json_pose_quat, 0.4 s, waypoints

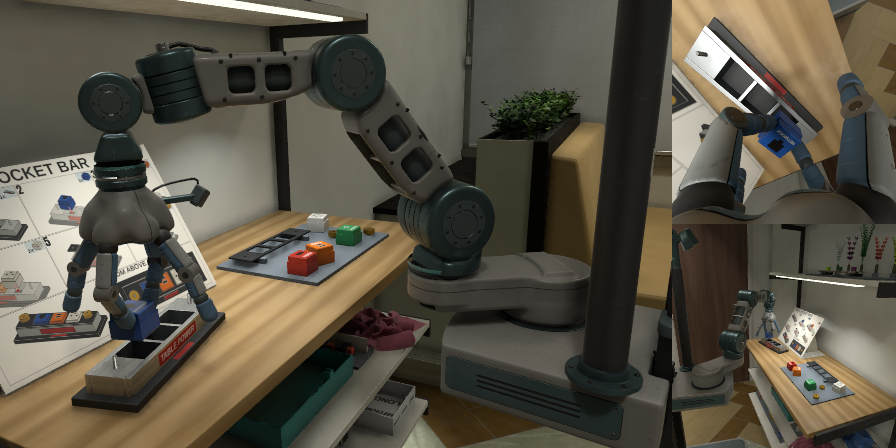R 448 471 101, 0 0 -100, -40 92 0, 35, tips 0 -27 156, 98 0 156, 0 27 157, -97 0 156. Base. Camera -160 871 392, 56 -78 -26, -82 -58 -2
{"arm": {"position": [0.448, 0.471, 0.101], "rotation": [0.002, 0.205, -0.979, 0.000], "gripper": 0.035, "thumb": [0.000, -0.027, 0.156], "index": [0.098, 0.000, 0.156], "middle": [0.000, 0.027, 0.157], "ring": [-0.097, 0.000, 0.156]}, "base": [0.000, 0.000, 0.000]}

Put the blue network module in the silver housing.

{"arm": {"position": [0.448, 0.470, 0.082], "gripper": 0.020, "thumb": [0.000, -0.011, 0.149], "middle": [0.000, 0.001, 0.144], "ring": [-0.097, 0.000, 0.155]}}
